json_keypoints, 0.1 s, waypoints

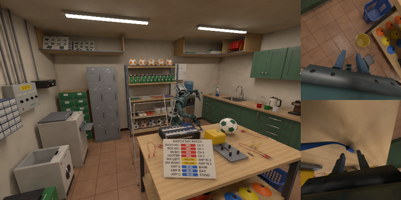R 464 -693 36, 56 20 -81, -34 94 0, 35. L 407 203 239, 43 -4 -90, -9 -100 0, 32. Base. Camera 456 -2492 862, -38 89 -23, 92 39 -1
{"right": {"points": [397.7, -717.1, 132.5, 473.9, -718.9, 35.7, 454.8, -666.8, 35.7]}, "left": {"points": [355.4, 208.2, 347.7, 404.6, 177.3, 239.6, 409.4, 228.8, 239.4]}, "base": [0.0, 0.0, 0.000]}

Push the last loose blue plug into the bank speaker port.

{"right": {"points": [400.6, -717.1, 113.2, 476.6, -719.1, 16.3, 457.7, -666.9, 16.3]}, "left": {"points": [354.5, 207.9, 347.8, 404.4, 177.5, 239.8, 409.0, 229.0, 239.8]}, "base": [-0.2, -0.3, 0.001]}
